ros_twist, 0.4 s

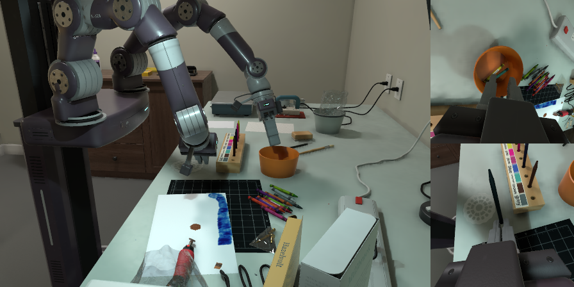R 379 -124 65, 0 71 -71, 100 0 -1, 7. L 581 -34 92, 29 -35 -89, 6 -92 38, 24. Base. Camera 539 -1031 442, -13 93 -34, 99 13 -1

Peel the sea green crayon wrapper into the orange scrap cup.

right_twist: {linear: {x: 0.000, y: 0.000, z: 0.000}, angular: {x: 0.00, y: 0.00, z: 0.00}}
right_gripper: {position: 0.006}
left_twist: {linear: {x: -0.116, y: 0.017, z: 0.102}, angular: {x: -0.22, y: 0.11, z: -0.12}}
left_gripper: {position: 0.024}
cmd_vel: {linear: {x: 0.000, y: 0.000}, angular: {z: 0.000}}
